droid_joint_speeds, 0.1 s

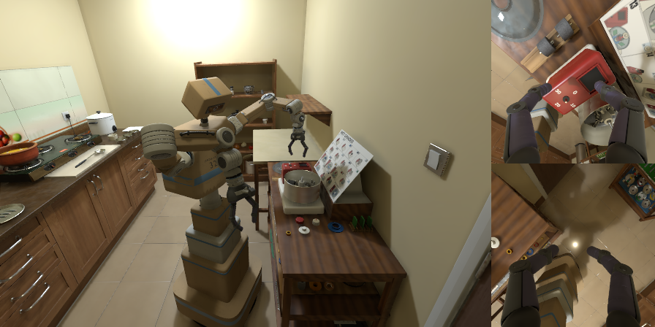R joints 143 42 -126 123 -75 11 -82, 399 -339 282, 31 -14 -94, -43 -90 -1, 45, tips 0 -31 146, 0 30 146. L joints 133 55 -130 95 -80 20 -69, 396 446 231, 7 -2 -100, 97 -22 7, 69, tips 0 43 146, 0 -42 146. Torso joints 478. Base. Camera 682 -916 822, -39 81 -43, 91 42 -4

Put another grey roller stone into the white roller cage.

[0.00, 0.00, 0.00, 0.00, 0.00, 0.00, 0.00, 0.65, 0.000, 0.000, 0.000, 0.000, 0.000, 0.000, -0.14, 0.23, 0.06, -0.03, -0.08, -0.30, 1.25, 0.46, 0.000, 0.000, 0.000, 0.000, 0.000, 0.000, 0.000, 0.000, 0.000, 0.00]
